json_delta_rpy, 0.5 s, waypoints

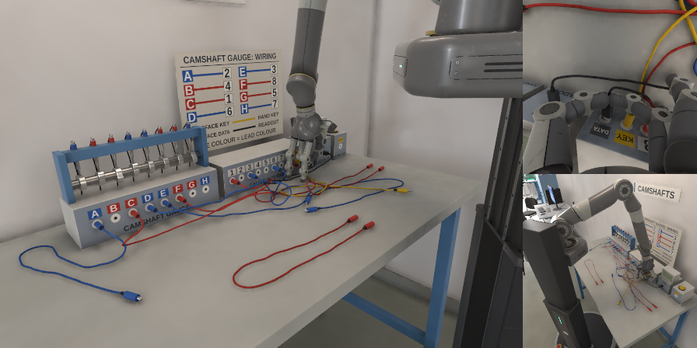R 366 -454 900, -9 -23 -97, 47 85 -25, 0, tips 0 -13 159, 30 94 176, 0 7 161, -30 94 176. Base. Camera 230 698 1255, 25 -91 -33, -97 -25 -4

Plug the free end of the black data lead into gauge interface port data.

{"arm": {"position": {"x": 10.7, "y": 3.7, "z": 2.5}, "rotation": {"roll": -0.2, "pitch": -0.4, "yaw": -0.1}, "thumb": {"thumb_x": 0.0, "thumb_y": 9.3, "thumb_z": -5.7}, "index": {"index_x": 0.0, "index_y": 0.1, "index_z": -0.1}, "middle": {"middle_x": 0.0, "middle_y": -12.4, "middle_z": -8.4}, "ring": {"ring_x": 0.0, "ring_y": 0.1, "ring_z": -0.1}}}
